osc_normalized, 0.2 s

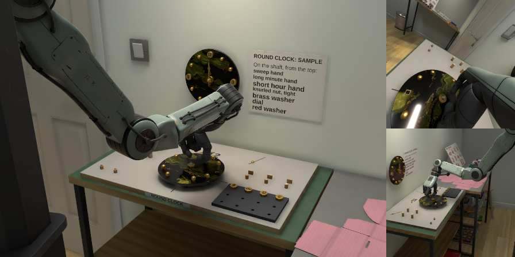R 607 -183 915, 0 0 -100, 55 84 0, 13, tips 22 33 129, 23 79 130, 8 52 89, -13 48 79. Base. Camera -572 -467 1517, 90 22 -38, 23 -97 -2

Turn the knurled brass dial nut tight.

[0.096, -0.092, 0.011, 0.010, -0.006, 0.000, 0.77, 0.000, 0.000, 0.000, 0.000, 0.000, 0.000, 0.000, 0.000, 0.000, 0.000, 0.000, 0.000, 0.000, 0.000, 0.000]
